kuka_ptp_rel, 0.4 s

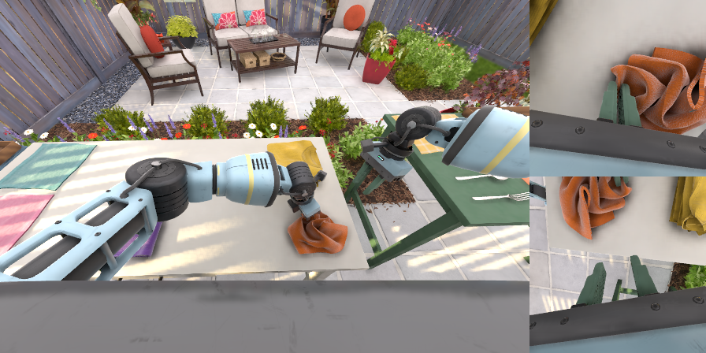R joints 107 57 -97 95 -77 78 -74, 480 -297 919, -14 24 -96, 94 34 -5, 36. L joints 92 -4 -100 72 -107 62 16, 452 -140 798, 6 -25 -97, -90 -44 6, 5. Torso joints 453. Base. Head 0 52. Camera 160 0 1362, 62 0 -78, 0 -100 0

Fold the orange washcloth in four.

R: PTP_REL {A1 0.02, A2 0.03, A3 0.00, A4 0.25, A5 -0.07, A6 -0.04, A7 0.22}
L: PTP_REL {A1 1.31, A2 1.56, A3 1.07, A4 3.12, A5 0.76, A6 0.90, A7 0.66}
L: GRIP(4.4)
